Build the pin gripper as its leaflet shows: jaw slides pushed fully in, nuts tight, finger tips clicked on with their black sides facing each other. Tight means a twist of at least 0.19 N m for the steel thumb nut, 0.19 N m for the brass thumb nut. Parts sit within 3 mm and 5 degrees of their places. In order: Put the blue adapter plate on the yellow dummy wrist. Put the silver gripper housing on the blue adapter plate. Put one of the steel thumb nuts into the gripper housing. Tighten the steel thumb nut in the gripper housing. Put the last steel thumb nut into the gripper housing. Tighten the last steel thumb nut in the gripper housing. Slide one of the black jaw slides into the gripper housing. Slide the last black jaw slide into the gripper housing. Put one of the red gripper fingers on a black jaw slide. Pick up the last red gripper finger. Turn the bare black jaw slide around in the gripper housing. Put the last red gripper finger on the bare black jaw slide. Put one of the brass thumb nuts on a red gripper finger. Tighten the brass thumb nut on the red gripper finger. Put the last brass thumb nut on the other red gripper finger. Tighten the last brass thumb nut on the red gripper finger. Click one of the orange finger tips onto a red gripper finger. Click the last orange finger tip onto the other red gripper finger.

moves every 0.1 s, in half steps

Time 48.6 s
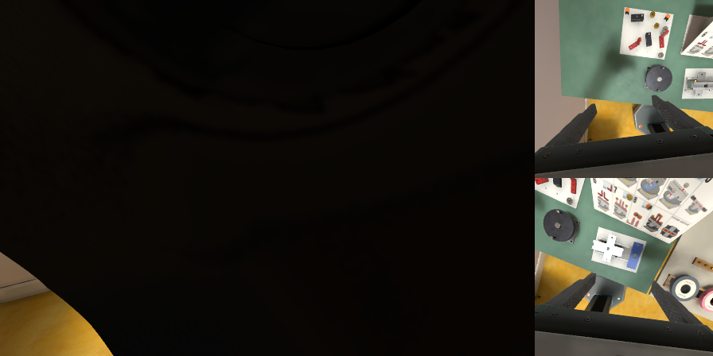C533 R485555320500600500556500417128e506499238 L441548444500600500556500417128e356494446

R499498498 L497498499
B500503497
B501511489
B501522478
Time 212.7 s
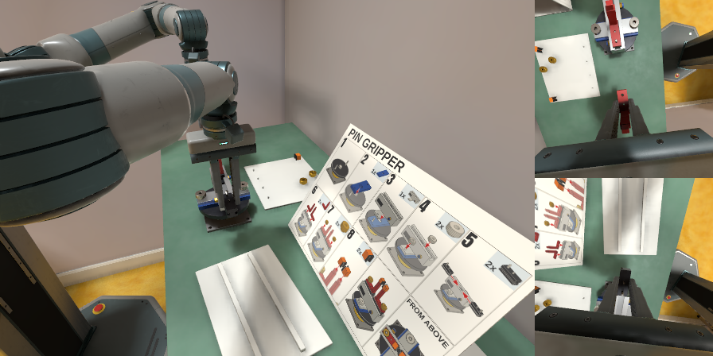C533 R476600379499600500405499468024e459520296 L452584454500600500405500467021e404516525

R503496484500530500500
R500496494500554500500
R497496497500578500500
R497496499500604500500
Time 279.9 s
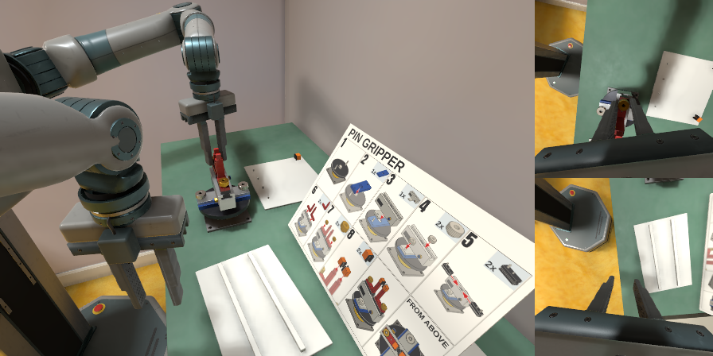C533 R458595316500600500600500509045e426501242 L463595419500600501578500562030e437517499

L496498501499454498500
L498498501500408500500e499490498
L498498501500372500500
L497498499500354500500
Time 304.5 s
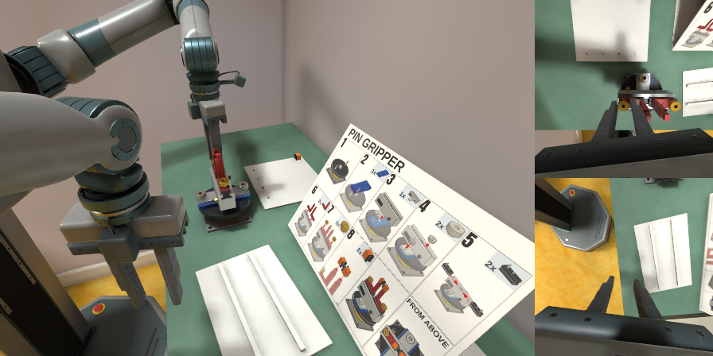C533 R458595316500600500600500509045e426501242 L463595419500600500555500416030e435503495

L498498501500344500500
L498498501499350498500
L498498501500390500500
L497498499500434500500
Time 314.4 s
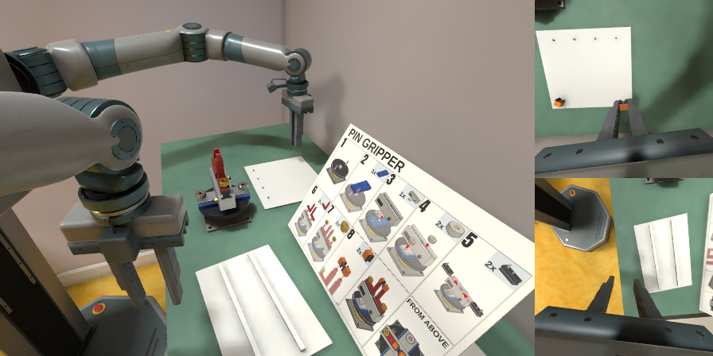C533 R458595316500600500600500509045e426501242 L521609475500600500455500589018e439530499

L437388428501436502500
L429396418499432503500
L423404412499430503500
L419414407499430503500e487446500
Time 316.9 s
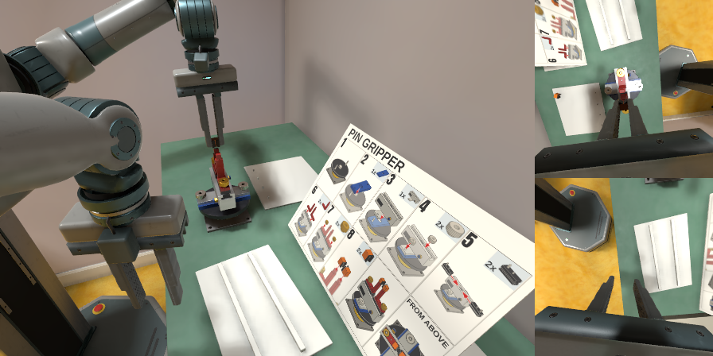C533 R458595316500600500600500509045e426501242 L466577408500600500406500467018e438497488

L499512503
L497518503500502500500
L496520501
hold
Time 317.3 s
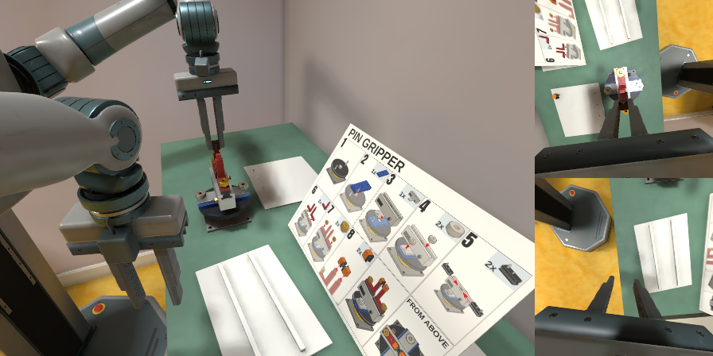C533 R458595316500600500600500509045e426501242 L466579409500600500405500468018e438498488

hold
L498502501
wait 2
L498508501
L498518501
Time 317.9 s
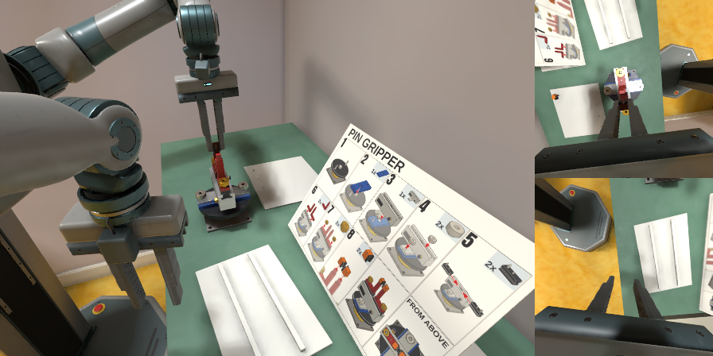C533 R458595316500600500600500509045e426501242 L467580409500600500405500468018e438498488

L498524501
L498526501
hold
L498518501
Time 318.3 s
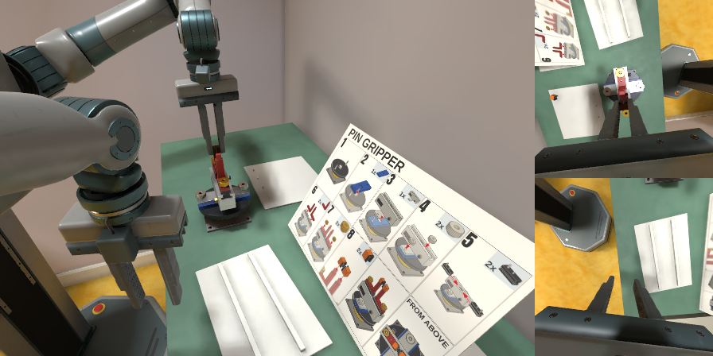C533 R458595316500600500600500509045e427501242 L466582409500600500405500468018e439500488

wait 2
L498508501
L498502501
L498498501
L498496501
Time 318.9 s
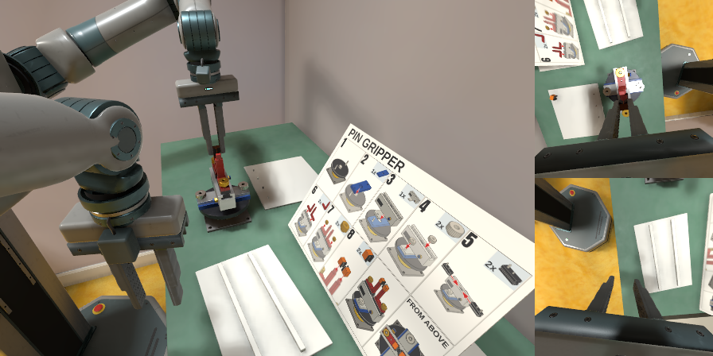C533 R458595316500600500600500509045e427501242 L467582409500600500405500468018e439500488

hold
L498494501
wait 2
L498496501500500500514
hold
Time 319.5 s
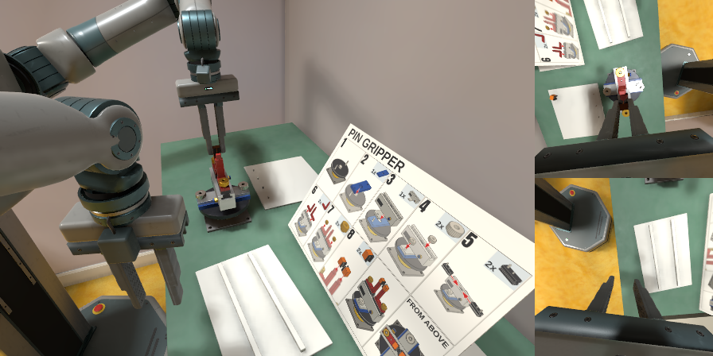C533 R458595316500600500600500509045e426501242 L467582409500600500405500468032e439500488

hold
hold
L498488501
L498470501
L503452501
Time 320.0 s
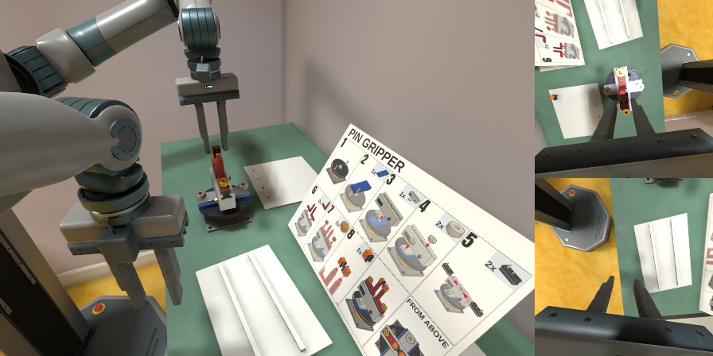C533 R458595316500600500600500509045e426501242 L467581409500600500405500468032e439499488

L513444506500498500500e491476497
L538444513500492500500e494478494
L571450523500482500500e499486490
L603462532500468500500e508496485
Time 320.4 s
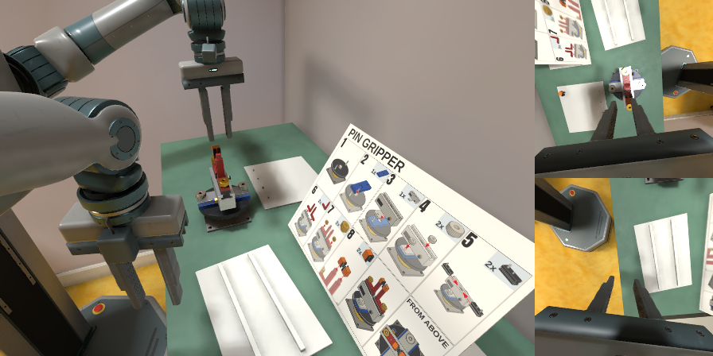C533 R458595316500600500600500509045e426501242 L471572410500600500406500465032e437495488

L626476539500454500500e517504475
L640488543502444499500
L645498545501436497500
L647508545501434497500
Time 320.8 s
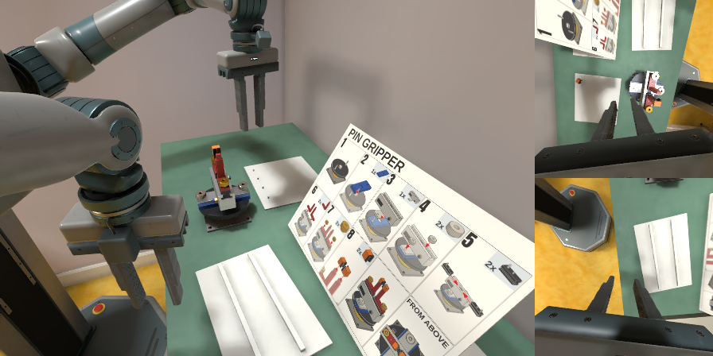C533 R458595316500600500600500509045e426501242 L492570416499600500419499441032e440496484

L647518545501432497500e543528444
L646532547501434497500e548536436
L643542546501434497500e552544426
L638556543501434497500e554558421
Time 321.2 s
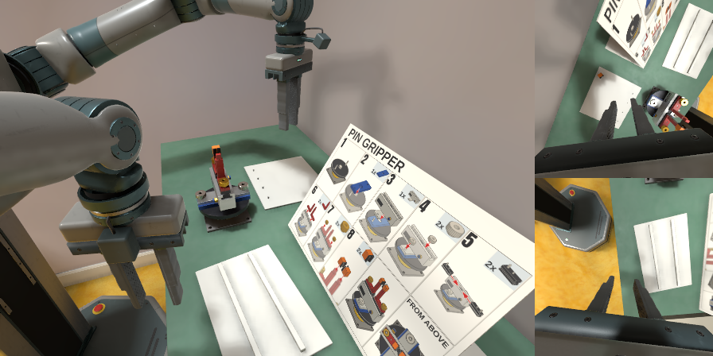C533 R458595316500600500600500509045e426501242 L515573423498600499445499417032e447501475

L631570541501434497500e554572415
L615584536503438497500e554582413
L592596531503446497500e546586422
L566598523503460495500e537578440
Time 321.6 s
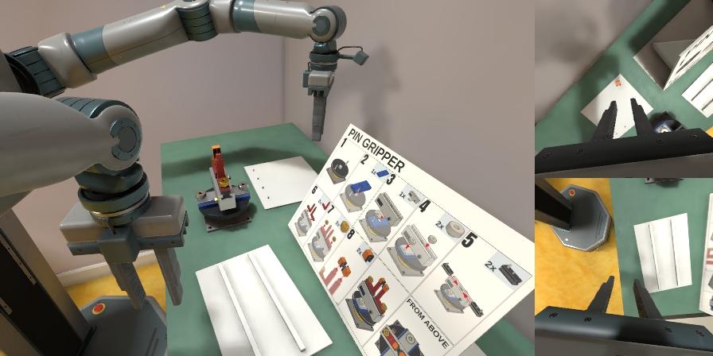C533 R458595316500600500600500509045e426501242 L534585429498600499475499403032e455512463

L540594514501474496500
L522580510
L509562503501494497500
L503542501
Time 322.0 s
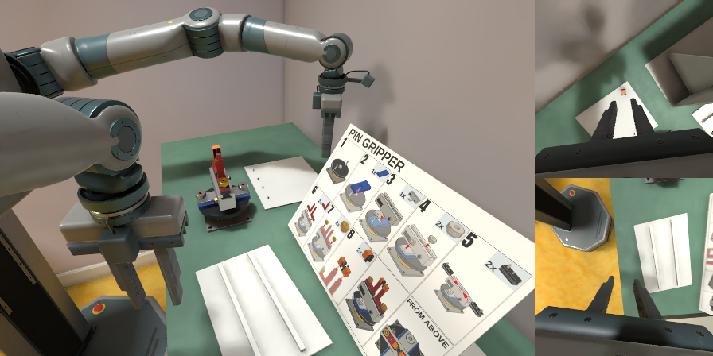C533 R458595316500600500600500509045e426501242 L539598431500600500486499401032e458521459

hold
hold
hold
hold
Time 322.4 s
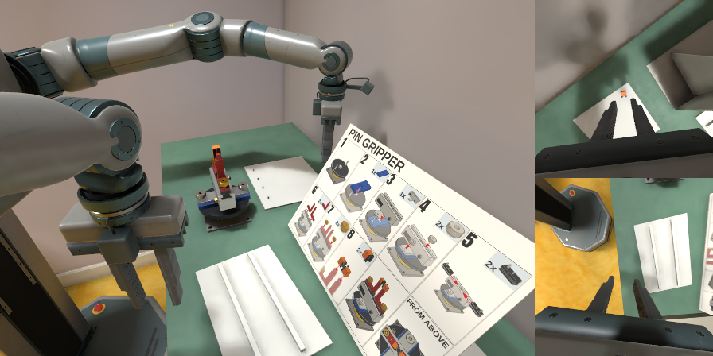C533 R458595316500600500600500509045e426501242 L539601431500600500486500401032e459523459

hold
hold
L496516501
L496534501
L496562501500498500500
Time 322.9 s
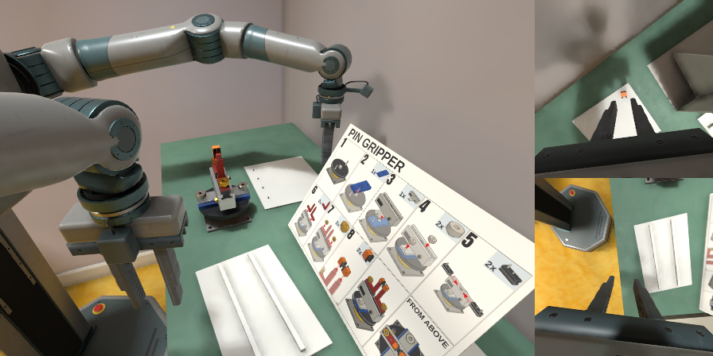C533 R458595316500600500600500509045e426501242 L539604431500600500486500401032e459524459

L499582503
L499592503e510558480
L499592503500498500500
L496580501
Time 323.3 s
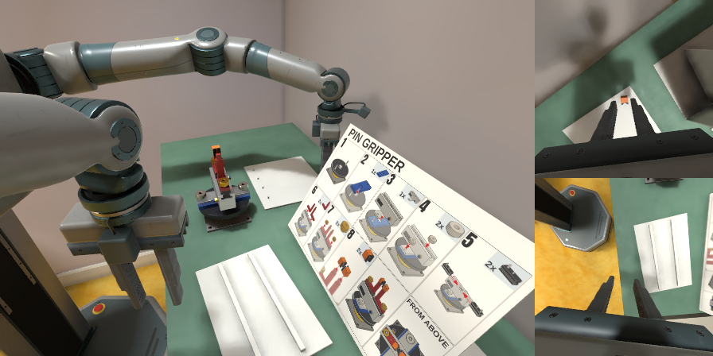C533 R458595316500600500600500509045e426501242 L540618432499600500487500401032e460531457

L496568499
L496550501
L496536501
L496518501499500498500
